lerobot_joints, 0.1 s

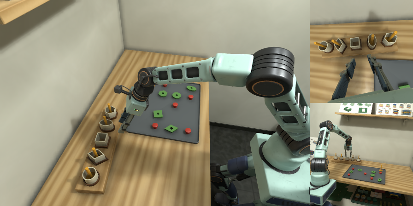R joints -20 36 -35 89 -134 -43 -52, 685 -4 963, 42 13 -90, 28 -96 -1, 46. Torso joints 302. Base. Camera 454 461 1606, 13 -69 -71, -98 -20 1
{"j1.pos": -20.0, "j2.pos": 36.4, "j3.pos": -35.3, "j4.pos": 88.8, "j5.pos": -133.8, "j6.pos": -43.3, "j7.pos": -51.8, "grip.pos": 33, "t1.pos": 301.5, "forward.pos": 0.0, "left.pos": 0.0, "turn_left.pos": 0.0}

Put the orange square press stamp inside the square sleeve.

{"j1.pos": -15.2, "j2.pos": 36.2, "j3.pos": -35.6, "j4.pos": 89.2, "j5.pos": -132.6, "j6.pos": -44.1, "j7.pos": -54.9, "grip.pos": 33, "t1.pos": 301.5, "forward.pos": 0.0, "left.pos": -0.1, "turn_left.pos": 0.0}
